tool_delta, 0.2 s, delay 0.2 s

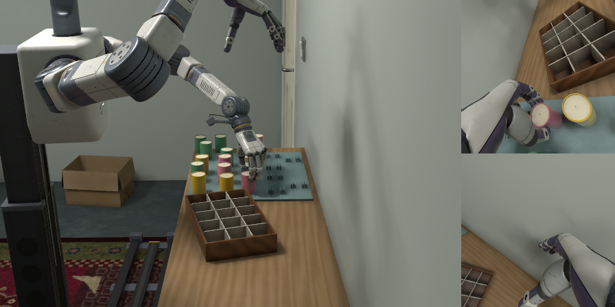R 46 236 1356, 0 100 0, 100 0 6, 96, tips 15 -12 123, 21 106 124, 4 106 125, -13 107 122, -28 104 102. L 42 712 1748, 0 100 0, -48 0 88, 42, tips 15 -17 124, 24 -75 125, 6 -73 126, -10 -40 66, -21 -39 59. Base. Camera 786, -1 34 94, 100 2 0

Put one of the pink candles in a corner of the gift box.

R500500500 L502498473500500500482t501487498i499507499m500507498r500500496l501499497 B500500500
